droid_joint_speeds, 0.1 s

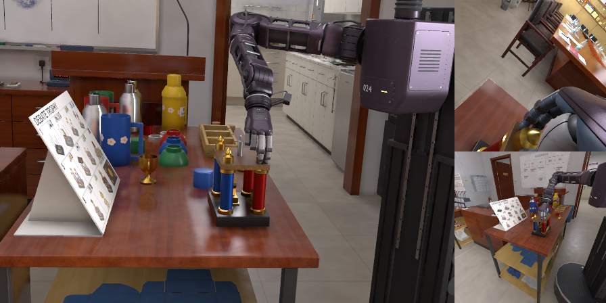R joints 100 43 -122 122 68 -30 22, 412 -38 927, 0 0 -100, 39 92 0, 16, tips 7 24 104, 20 51 105, 5 54 105, -8 34 52, -17 33 47. Torso joints 683. Base. Camera 1051 1065 1245, -43 -87 -23, -90 43 5

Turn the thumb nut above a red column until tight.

[-0.52, 0.08, 0.58, 0.39, -1.17, -1.11, 1.86, 0.99, 0.014, 0.007, -0.007, 0.000, 0.000, 0.000, 0.001, -0.011, -0.006, 0.000, 0.000, 0.000, -0.003, 0.000, -0.011, 0.000, 0.000, 0.000, 0.00]
